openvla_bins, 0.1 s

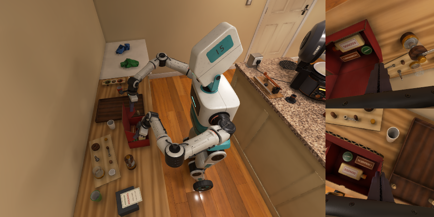R -249 10 1239, -18 73 66, -40 -67 63, 2. L -192 196 1096, -51 56 65, -7 73 -68, 2. Base. Camera 1090, -3 -68 -73

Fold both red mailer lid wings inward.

132 131 128 125 132 147 0 130 127 133 127 109 123 0 128 128 128
